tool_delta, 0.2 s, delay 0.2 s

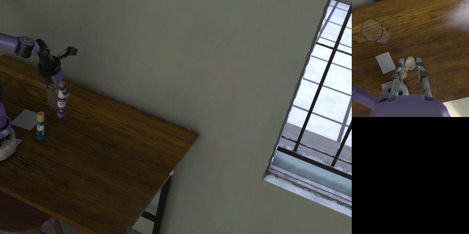R -214 948 1401, 26 90 34, 80 0 -60, 23. Camera 1134, 10 57 81, 99 -17 0

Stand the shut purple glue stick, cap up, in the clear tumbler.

R548442506514501472478
